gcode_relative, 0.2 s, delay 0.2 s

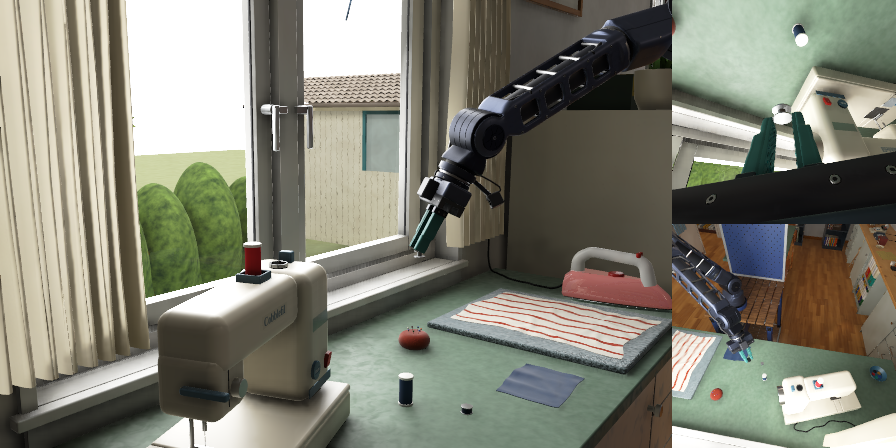R 748 246 279, 30 35 -89, -75 66 0, 19. Camera 134 1222 513, 63 -76 -17, -77 -64 0

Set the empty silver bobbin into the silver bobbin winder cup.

G91 G1 X15.2 Y38.9 Z19.4 A0.1 B-0.4 C6.1 S0.0
